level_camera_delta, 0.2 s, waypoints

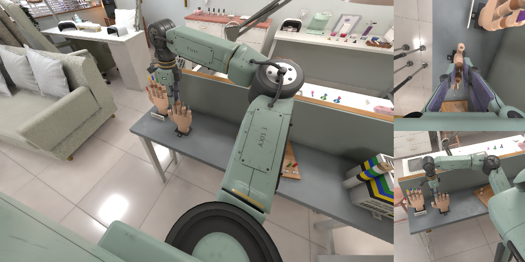R -105 378 516, 0 100 0, 28 0 96, 15. Base. Camera 565, 0 75 66, 100 0 0

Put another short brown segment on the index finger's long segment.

R500500500500500500510
